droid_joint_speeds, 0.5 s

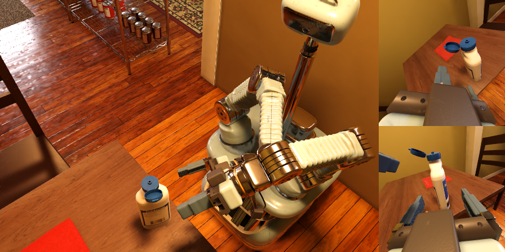R joints -84 46 -47 74 -65 63 89, 552 92 117, 91 -39 -14, -40 -92 0, 94. L joints -13 11 6 63 -9 48 -54, 623 165 206, 83 -36 -42, -55 -60 -58, 0. Torso joints 135. Camera 820 410 871, -41 -49 -77, -76 65 0

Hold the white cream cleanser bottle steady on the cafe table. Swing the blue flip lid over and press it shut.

[0.32, 0.09, 0.02, -0.19, 0.01, -0.24, -0.05, 0.09, -0.09, 0.21, -0.02, -0.26, -0.11, 0.06, 0.10, 1.00, 0.000]
